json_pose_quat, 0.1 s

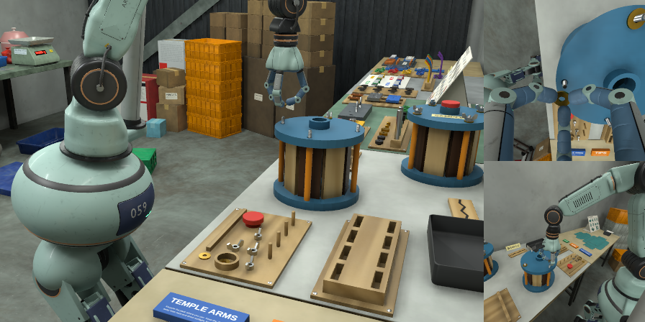R 324 280 229, 0 -1 -100, 87 -50 0, 17, tips 0 -19 133, 12 7 133, -14 8 133. Base. Camera 698 -905 516, -36 87 -33, 92 38 0
{"arm": {"position": [0.324, 0.280, 0.229], "rotation": [0.001, 0.865, 0.502, -0.003], "gripper": 0.017, "thumb": [0.000, -0.019, 0.133], "index": [0.012, 0.007, 0.133], "middle": [-0.014, 0.008, 0.133]}, "base": [0.000, 0.000, 0.000]}

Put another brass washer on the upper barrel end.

{"arm": {"position": [0.327, 0.279, 0.220], "rotation": [-0.006, 0.865, 0.501, -0.027], "gripper": 0.002, "thumb": [0.000, -0.010, 0.128], "index": [0.004, 0.000, 0.126], "middle": [-0.002, -0.001, 0.123]}}
